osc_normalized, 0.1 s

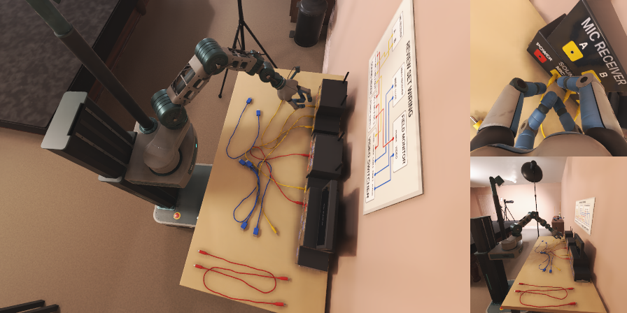R 661 374 57, 71 -7 -70, -6 -100 4, 20, tips 0 -19 157, 35 0 159, 0 20 157, 8 0 143. Base. Camera 507 -336 1064, -13 36 -92, 99 11 -10

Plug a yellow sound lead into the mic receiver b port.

[-0.057, 0.014, 0.046, -0.092, 0.099, 0.118, 0.74, 0.000, 0.000, 0.000, 0.000, 0.000, 0.000, 0.000, 0.000, 0.000, 0.000, 0.000, 0.000, 0.000, 0.000, 0.000]
